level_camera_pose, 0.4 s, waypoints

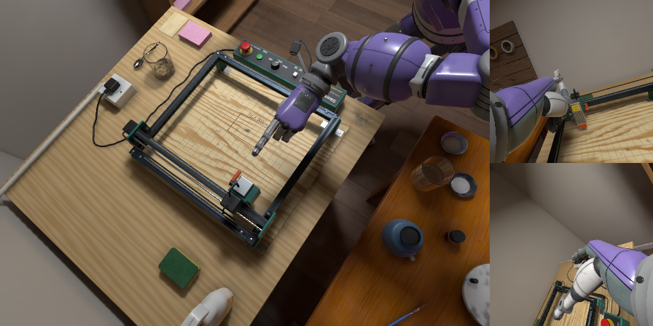R -84 504 741, -32 14 -94, -94 12 33, 96, tips 15 -12 123, 21 106 124, 4 106 125, -13 107 122. L -11 625 284, -48 84 -25, 36 45 82, 0, tips 27 -83 87, 27 -146 94, 5 -29 79, -8 -23 81. Camera 1609, -11 94 33, 99 12 0
R479626435468514406406512533096t500500500i500500500m500500500r500500500 L497656321452584475536545582000t500500500i500500500m500500500r500500500

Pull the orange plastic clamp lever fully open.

R479626435469514406406512533096 L497676325471589464548546574000m500497495r500498494
